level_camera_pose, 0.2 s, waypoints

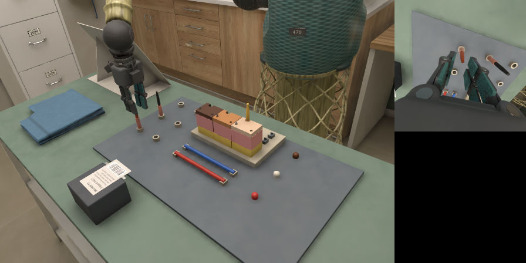R -251 496 871, 1 100 0, 70 -1 72, 29. Base. Camera 618, -6 58 81, 100 10 0
R437624468501600500570499572029 B500500500

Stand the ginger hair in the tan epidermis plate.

R437628468501600500570500571029 B500500501
